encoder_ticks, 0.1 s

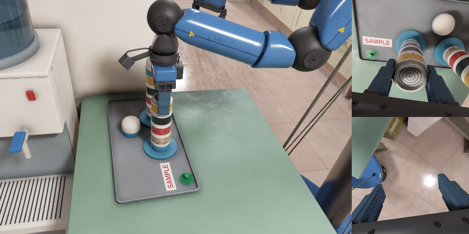R joints -13 16 93 2 -105 117, 535 -105 192, 7 5 -100, 97 -24 6, 94. L joints 18 17 89 0 -105 -169, 511 359 167, 0 0 -100, 50 -87 0, 54. Torso joints 815. Base. Camera 285 931 625, 24 -74 -63, -93 -35 6
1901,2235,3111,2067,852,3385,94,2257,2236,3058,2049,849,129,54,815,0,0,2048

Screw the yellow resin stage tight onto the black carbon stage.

1901,2235,3110,2067,852,3385,94,2257,2237,3055,2049,850,128,66,815,0,0,2048
